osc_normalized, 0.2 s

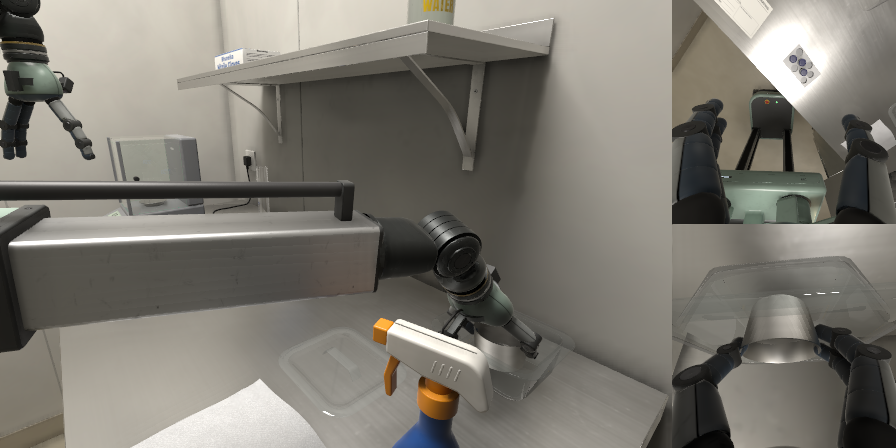R 470 -894 62, 44 -47 -76, 72 69 0, 73, tips 0 -49 145, 12 40 147, -12 42 147. L 549 -103 325, 1 0 -100, 0 -100 0, 126, tips 0 75 145, 12 -74 147, -12 -74 147. Camera -37 -704 397, 94 12 -31, 13 -99 0

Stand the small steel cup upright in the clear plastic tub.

[-0.001, -0.001, -0.043, 0.000, 0.000, 0.000, 0.07, 0.000, 0.000, 0.000, 0.000, 0.000, 0.000, 0.000, 0.000, 0.000, 0.000, 0.000, 0.000, 0.000, 0.000, 0.000, -1.00, 0.000, 0.000, 0.000, 0.000, 0.000, 0.000, 0.000, 0.000, 0.000]
